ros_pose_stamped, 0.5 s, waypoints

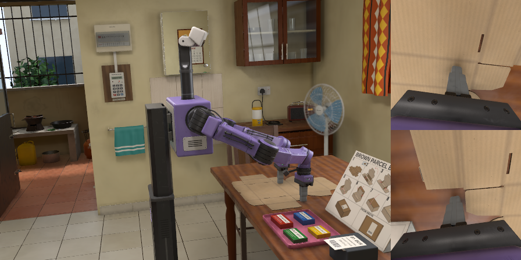R 556 -176 771, -5 -6 -100, -7 100 -6, 0. L 556 116 771, -6 0 -100, 7 100 0, 0. Base. Camera -240 -1903 1476, 16 97 -18, 98 -17 -6
right_pose: {position: {x: 0.5560, y: -0.1763, z: 0.7711}, orientation: {x: 0.035, y: -0.999, z: 0.029, w: 0.027}}
right_gripper: {position: 0.0000}
left_pose: {position: {x: 0.5557, y: 0.1156, z: 0.7709}, orientation: {x: -0.034, y: -0.999, z: -0.001, w: 0.030}}
left_gripper: {position: 0.0000}
base: {forward: 0.0000, left: 0.0000, turn_left: 0.000}

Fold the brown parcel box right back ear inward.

right_pose: {position: {x: 0.5558, y: -0.1683, z: 0.7639}, orientation: {x: 0.035, y: -0.999, z: 0.029, w: 0.024}}
left_pose: {position: {x: 0.5560, y: 0.1164, z: 0.7612}, orientation: {x: -0.034, y: -0.999, z: 0.000, w: 0.028}}
